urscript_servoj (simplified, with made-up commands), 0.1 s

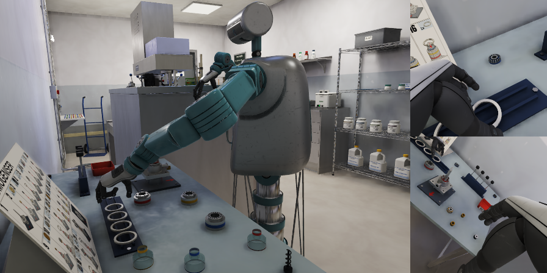R joints 67 69 -24 137 100 -89 21, 332 -228 348, 0 0 -100, 70 71 0, 96, tips 15 -12 123, 21 106 124, 4 106 125. L joints 3 78 -29 114 21 -43 110, 448 418 52, 30 -33 -90, -74 -68 1, 51, tips 15 -2 125, 16 -92 125, 6 -43 74. Torso joints 364. Base. Camera -109 1109 393, 32 -93 -18, -95 -32 -3
right: servoj([1.1721, 1.1973, -0.4242, 2.3973, 1.7446, -1.5578, 0.3618])
right: rq_move(0)
right: set_thumb([0.015, -0.012, 0.123])
right: set_index([0.021, 0.106, 0.124])
right: set_middle([0.004, 0.106, 0.125])
left: servoj([0.0539, 1.3540, -0.4975, 1.9835, 0.3579, -0.7481, 1.9144])
left: rq_move(120)
left: set_thumb([0.015, -0.002, 0.125])
left: set_index([0.016, -0.092, 0.125])
left: set_middle([0.006, -0.043, 0.074])
set_torso([0.364])
set_base([0.000, 0.000, 0.0000])

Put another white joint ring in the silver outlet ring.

left: servoj([0.0313, 1.3126, -0.4916, 1.9532, 0.2946, -0.7520, 1.9590])
left: set_middle([0.006, -0.044, 0.074])
